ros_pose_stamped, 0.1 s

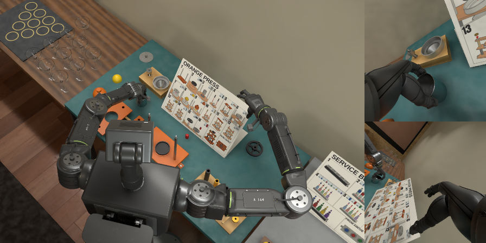R 544 -324 376, 35 24 -91, 74 52 42, 81, tips 13 -7 104, 20 86 105, 5 86 105, -9 33 55, -18 32 50. L 702 162 52, -1 0 -100, -100 0 1, 53, tips 13 -3 105, 20 -68 105, 5 -69 105, -8 -34 56, -18 -33 50. Base. Camera -341 -201 1622, 52 7 -85, 21 -98 5
right_pose: {position: {x: 0.5441, y: -0.3242, z: 0.3764}, orientation: {x: 0.451, y: 0.866, z: 0.191, w: 0.101}}
right_gripper: {position: 0.0806}
right_thumb: {thumb_x: 0.0128, thumb_y: -0.0073, thumb_z: 0.1040}
right_index: {index_x: 0.0200, index_y: 0.0860, index_z: 0.1051}
right_middle: {middle_x: 0.0055, middle_y: 0.0858, middle_z: 0.1052}
right_ring: {ring_x: -0.0087, ring_y: 0.0335, ring_z: 0.0555}
right_little: {little_x: -0.0178, little_y: 0.0324, little_z: 0.0500}
left_pose: {position: {x: 0.7023, y: 0.1619, z: 0.0516}, orientation: {x: 0.706, y: -0.709, z: -0.003, w: 0.002}}
left_gripper: {position: 0.0527}
left_thumb: {thumb_x: 0.0125, thumb_y: -0.0033, thumb_z: 0.1047}
left_index: {index_x: 0.0199, index_y: -0.0678, index_z: 0.1052}
left_middle: {middle_x: 0.0054, middle_y: -0.0692, middle_z: 0.1054}
left_ring: {ring_x: -0.0085, ring_y: -0.0336, ring_z: 0.0559}
left_little: {little_x: -0.0180, little_y: -0.0328, little_z: 0.0498}
base: {forward: 0.0000, left: 0.0000, turn_left: 0.000}

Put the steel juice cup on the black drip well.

right_pose: {position: {x: 0.5438, y: -0.3242, z: 0.3765}, orientation: {x: 0.452, y: 0.866, z: 0.191, w: 0.101}}
right_thumb: {thumb_x: 0.0131, thumb_y: -0.0078, thumb_z: 0.1043}
right_index: {index_x: 0.0199, index_y: 0.0860, index_z: 0.1052}
right_middle: {middle_x: 0.0054, middle_y: 0.0863, middle_z: 0.1051}
right_ring: {ring_x: -0.0087, ring_y: 0.0334, ring_z: 0.0555}
right_little: {little_x: -0.0181, little_y: 0.0331, little_z: 0.0491}
left_pose: {position: {x: 0.7021, y: 0.1619, z: 0.0518}, orientation: {x: 0.706, y: -0.709, z: -0.003, w: 0.001}}
left_gripper: {position: 0.0350}
left_thumb: {thumb_x: 0.0135, thumb_y: -0.0225, thumb_z: 0.1032}
left_index: {index_x: 0.0194, index_y: -0.0612, index_z: 0.1047}
left_middle: {middle_x: 0.0054, middle_y: -0.0637, middle_z: 0.1038}
left_ring: {ring_x: -0.0085, ring_y: -0.0336, ring_z: 0.0529}
left_little: {little_x: -0.0175, little_y: -0.0328, little_z: 0.0478}
base: {forward: 0.0002, left: 0.0001, turn_left: 0.000}
